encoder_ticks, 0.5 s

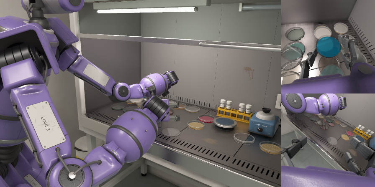R joints 40 48 -21 117 -91 51 -41, 509 8 187, 20 89 -41, 98 -20 5, 128. L joints 68 13 48 58 -73 -95 -80, 566 554 83, -37 69 -62, 75 62 25, 77. Torso joints 477. Camera 326 -918 566, 11 95 -30, 99 -12 0
2500,2592,1809,3380,1014,2633,1583,128,2820,2201,2600,2704,1217,971,1142,77,477

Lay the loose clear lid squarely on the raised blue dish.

2724,2511,1616,3231,807,2770,1746,123,2711,2111,2545,2995,1302,1061,862,71,477
